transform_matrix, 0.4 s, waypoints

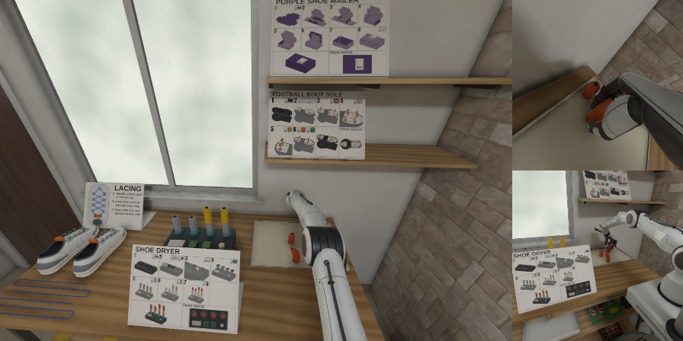R 869 -94 46, 4 1 -100, 31 -95 0, 29, tips 21 41 177, 34 90 178, 9 92 179, -14 57 94, -30 55 84. Base. Camera 34 164 853, 88 7 -46, 8 -100 0
matrix: 0.949 0.311 0.044 0.869 0.311 -0.950 0.012 -0.094 0.045 0.002 -0.999 0.046; gripper: 0.029; thumb: 0.021 0.041 0.177; index: 0.034 0.090 0.178; middle: 0.009 0.092 0.179; ring: -0.014 0.057 0.094; little: -0.030 0.055 0.084
base: 0.000 0.000 0.000

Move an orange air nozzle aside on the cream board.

matrix: 0.952 0.303 0.036 0.869 0.303 -0.953 0.012 -0.094 0.038 0.000 -0.999 0.046; gripper: 0.012; thumb: 0.022 0.050 0.175; index: 0.033 0.085 0.178; middle: 0.009 0.086 0.176; ring: -0.014 0.058 0.091; little: -0.030 0.056 0.081
